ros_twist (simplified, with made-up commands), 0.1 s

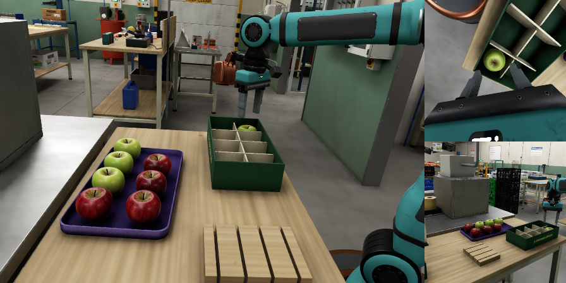R 469 -221 969, 0 0 -100, 68 73 0, 62. Camera 591 675 1238, -2 -92 -39, -100 -1 8

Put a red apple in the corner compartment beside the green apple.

twist: {linear: {x: 0.147, y: 0.159, z: 0.037}, angular: {x: 0.00, y: -0.01, z: -0.48}}
gripper: {position: 0.073}
